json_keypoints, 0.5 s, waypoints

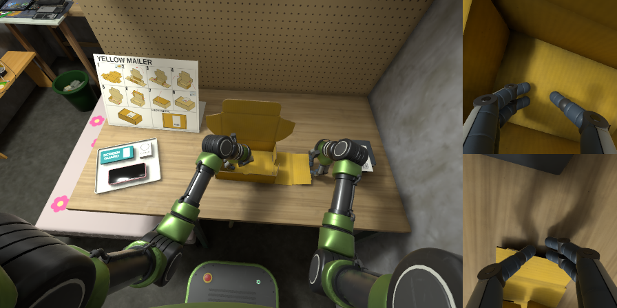R 546 -292 21, 1 5 -100, -95 -32 -2, 14, tips 0 -15 145, 12 16 147, -12 16 147. L 538 10 22, 20 1 -98, 23 -97 3, 29, tips 0 24 146, 12 -23 147, -12 -22 145. Base. Camera 94 4 830, 52 4 -85, 7 -100 0
{"right": {"points": [545.0, -297.7, 141.0, 562.1, -286.1, 21.5, 529.8, -297.2, 20.7], "thumb": [0.0, -15.1, 144.6], "index": [11.5, 16.1, 146.9], "middle": [-11.5, 16.2, 146.6]}, "left": {"points": [513.7, 8.2, 139.2, 543.8, -13.8, 22.6, 532.8, 33.8, 21.0], "thumb": [0.0, 23.8, 145.7], "index": [11.5, -22.7, 146.8], "middle": [-11.5, -21.6, 145.5]}, "base": [0.0, 0.0, 0.000]}

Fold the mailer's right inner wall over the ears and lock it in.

{"right": {"points": [545.2, -309.9, 141.6, 564.9, -250.4, 37.5, 528.9, -261.4, 31.4], "thumb": [0.0, -18.6, 146.4], "index": [11.5, 16.5, 146.5], "middle": [-11.5, 16.1, 146.5]}, "left": {"points": [511.0, 10.4, 119.1, 542.1, -16.0, 3.2, 530.3, 35.2, 0.3], "thumb": [0.0, 23.9, 146.0], "index": [11.5, -21.9, 146.8], "middle": [-11.5, -29.4, 151.6]}}
